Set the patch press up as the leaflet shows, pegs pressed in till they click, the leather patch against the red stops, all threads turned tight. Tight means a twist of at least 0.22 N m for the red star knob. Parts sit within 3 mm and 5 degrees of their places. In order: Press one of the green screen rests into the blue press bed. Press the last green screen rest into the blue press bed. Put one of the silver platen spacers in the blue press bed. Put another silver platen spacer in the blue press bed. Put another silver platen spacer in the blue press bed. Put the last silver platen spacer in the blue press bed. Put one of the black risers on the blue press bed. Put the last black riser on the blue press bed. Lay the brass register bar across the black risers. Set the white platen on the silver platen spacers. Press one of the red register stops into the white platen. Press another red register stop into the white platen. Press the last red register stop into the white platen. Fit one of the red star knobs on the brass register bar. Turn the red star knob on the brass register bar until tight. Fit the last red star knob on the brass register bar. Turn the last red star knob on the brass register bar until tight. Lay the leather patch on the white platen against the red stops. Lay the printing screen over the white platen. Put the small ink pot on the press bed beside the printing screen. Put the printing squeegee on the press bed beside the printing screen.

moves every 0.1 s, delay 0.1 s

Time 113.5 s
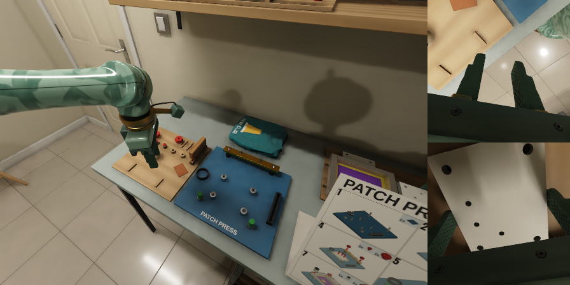C546 R668631308501600499450500413110e628547255 L456591323501600499511499401034e390529292

hold
hold
R500500499500500500490
R500500499500500500490
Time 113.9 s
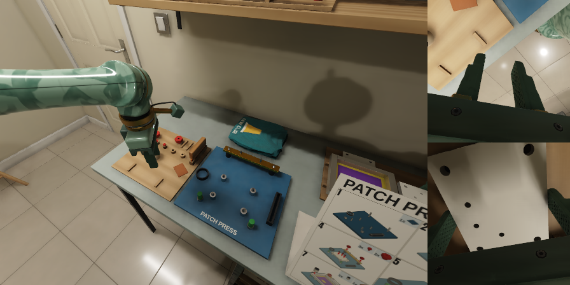C546 R668631308501600500450500413110e628547255 L456591323501600499511499401034e390529292

R500500499500500500490
hold
R500493499
R500480500
R494467501
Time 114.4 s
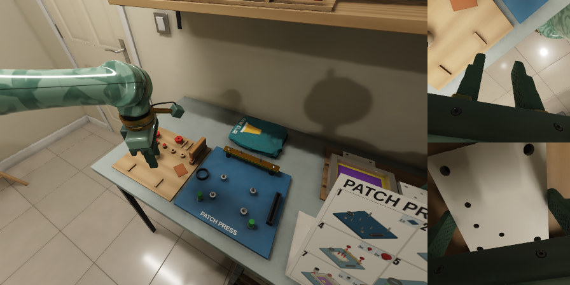C546 R668629308501600499450500413109e629545253 L456591323501600499511499401034e390529292

R483459502
R470464503
R456476505
R448487507
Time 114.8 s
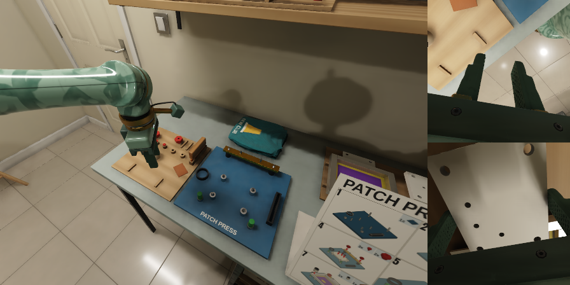C546 R658615309501600500450500413109e632539244 L456591323501600499511499401034e390529292

R444494508
R444497508
R444498507500500500500
R443499508
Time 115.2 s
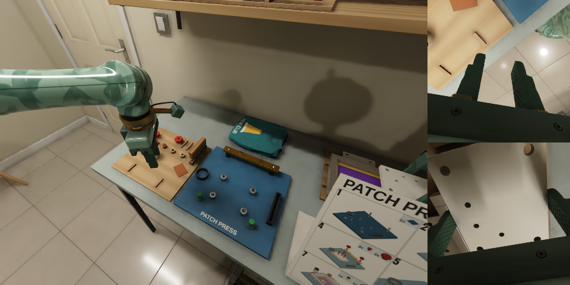C546 R635612313501600500450500413109e632539243 L456591323501600499511499401034e390529292

R443500508e496496517
R444500507
R444499507
R444499507
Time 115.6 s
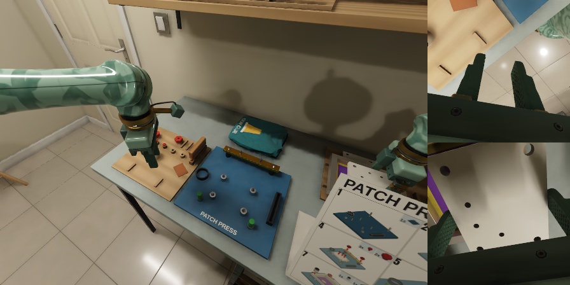C546 R611612317501600500450501413109e630537251 L456591323501600499511499401034e390529292

R444499508
R444500508
R444500508
R444499507e479496535
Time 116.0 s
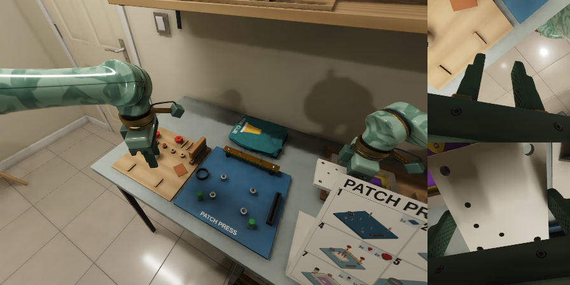C546 R587612320501600500450500413109e624537264 L456591323501600499511499401034e390529292

R445499507
R445499507
R445499507499500500500
R445499508
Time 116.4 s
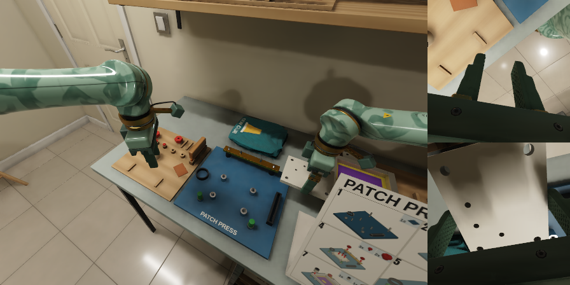C546 R562612324501600499450500413109e612536280 L456591323501600499511499401034e390529292

R445499508
R444499508
R445501507
R448503507
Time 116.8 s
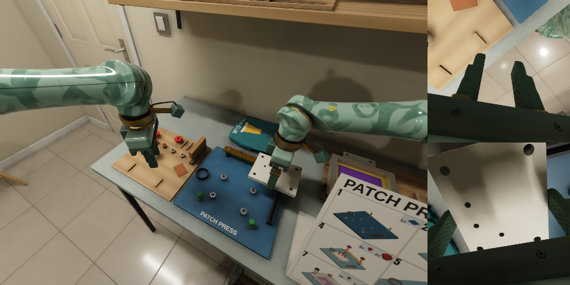C546 R538613327501600498450499413109e595538293 L456591323501600499511499401034e390529292

R453506507
R463509505
R476512503
R489510502
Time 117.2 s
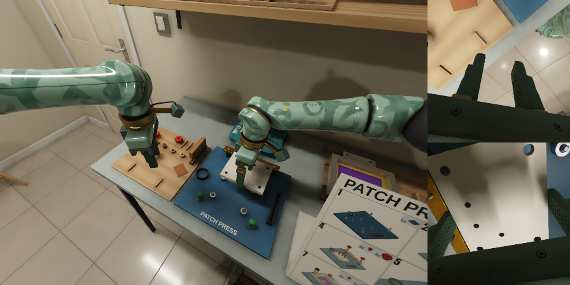C546 R520616330501600498450499413109e581542300 L456591323501600499511499401034e390529292

R497504501
R500500500
hold
hold
hold
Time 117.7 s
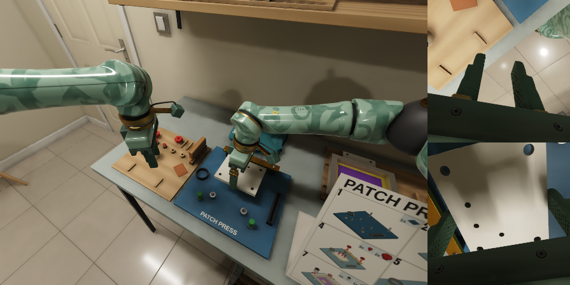C546 R518618330501600499450499413109e580543300 L456591323501600499511499401034e390529292

hold
R501499499
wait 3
R499499498
R498500496
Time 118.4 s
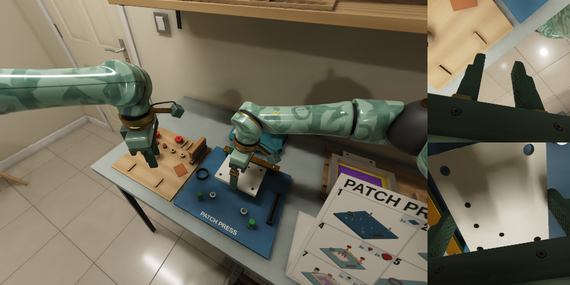C546 R518618330501600499450499413109e580543300 L456591323501600499511499401034e390529292

R498501495
R498501495
R497501495
R497501495500500501500
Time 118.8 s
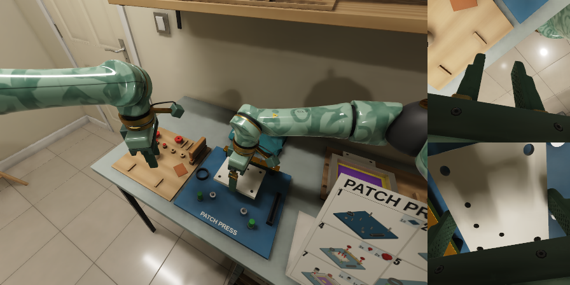C546 R517619328501600499450499413109e580543300 L456591323501600499511499401034e390529292

R497501495
R497501495
R497501495
R498501495
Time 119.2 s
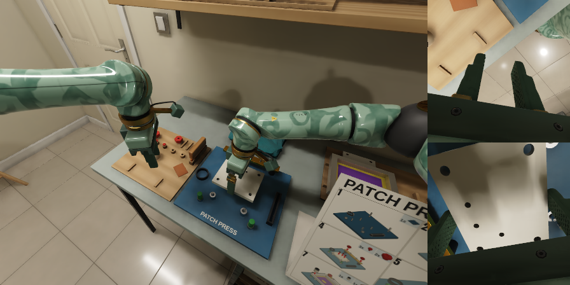C546 R516620326500600499450499413109e580544300 L456591323501600499511499401034e390529292

R498501495
R497501495
R497501495
R497501494
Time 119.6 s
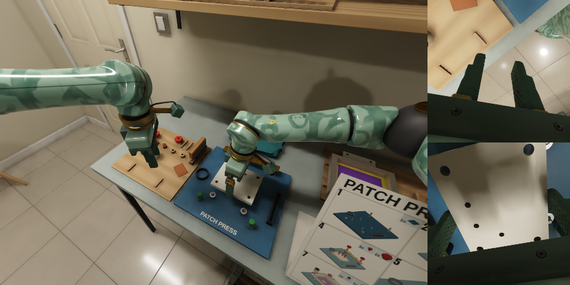C546 R515621324500600499450499413109e579545300 L456591323501600499511499401034e390529292

R497501494
R497501495501499500500
R498501495
R498501495
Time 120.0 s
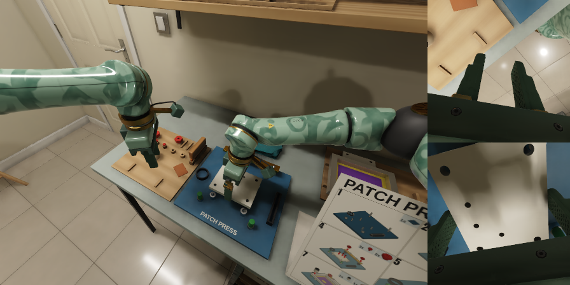C546 R514622322500600500451500413109e579545300 L456591323501600499511499401034e390529292

R498501495
R497501495
R497501495
R497501495
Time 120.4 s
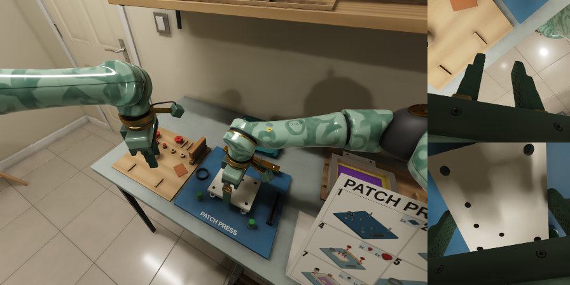C546 R513623320500600500451500413109e579546300 L456591323501600499511499401034e390529292

R498502496
R499503497
R499504498
R500504499
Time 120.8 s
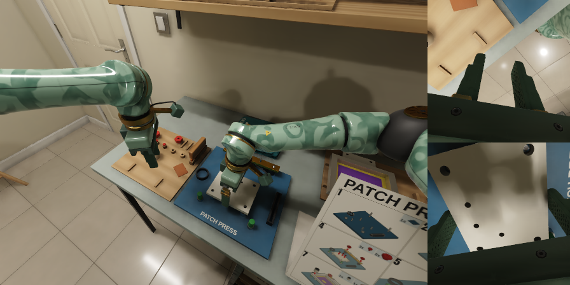C546 R512625319500600500451500413109e578547300 L456591323501600499511499401034e390529292

R500505500
R500505500
R500505499
R500504499
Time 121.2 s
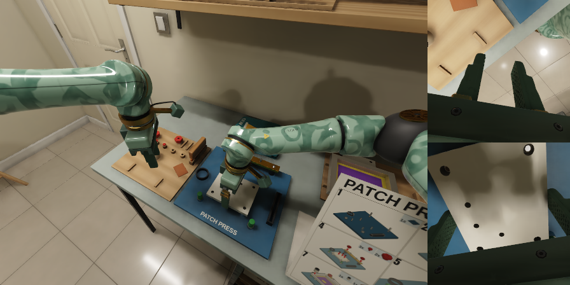C546 R512627319500600500451500413109e578549300 L456591323501600499511499401034e390529292

R500503499
hold
hold
R500501499500500500510
hold
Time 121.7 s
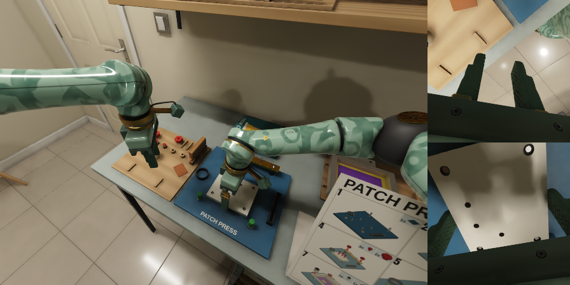C546 R512628319500600500451500413110e578549300 L456591323501600499511499401034e390529292

hold
R502501498
R504500497
R506500497
